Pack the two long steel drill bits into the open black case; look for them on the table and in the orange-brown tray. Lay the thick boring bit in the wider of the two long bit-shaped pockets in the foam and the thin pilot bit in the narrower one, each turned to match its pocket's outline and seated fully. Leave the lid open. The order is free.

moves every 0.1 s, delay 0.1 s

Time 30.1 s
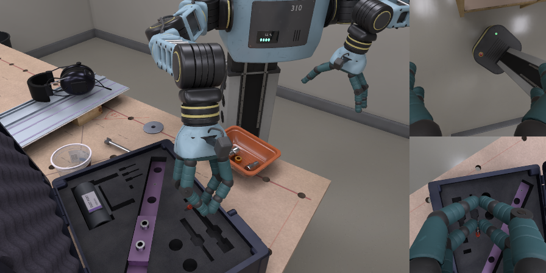C537 R501609344506591459408489462000t519495631i519508631m481508631r481492631e480576439 L590617451484599503428486568112t519582621i519418621m481418621r481582621e667567483

R499508502
R499510501
R499510501
R499511501
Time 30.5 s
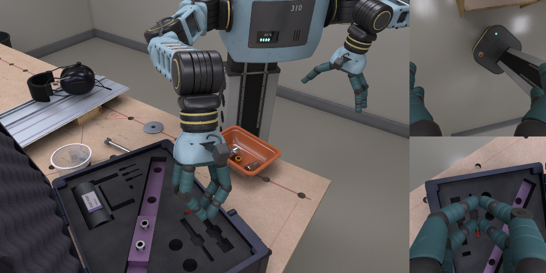C537 R500612344505591459408489462000t519495631i519508631m481508631r481492631e480578440 L590617451484599503428486568112t519582621i519418621m481418621r481582621e667567483

R499511502
R499512502
R499511502
R499510502
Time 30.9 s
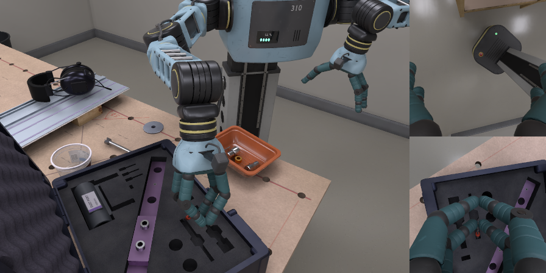C537 R500616344506591459408489462000t519495631i519508631m481508631r481492631e479580440 L590617451484599503428486568112t519582621i519418621m481418621r481582621e667567483

R500509502
R501507501500499500500
R502504500499499501500
R504503498498498502500
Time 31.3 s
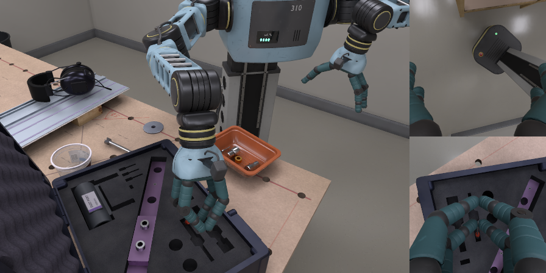C537 R500619343506591459408488462000t519495631i519508631m481508631r481492631e479581440 L590617451484599503428486568112t519582621i519418621m481418621r481582621e667567483

R505504497498498502500
R506506496497498503500
R506508495497497503500
R507510495496497504500
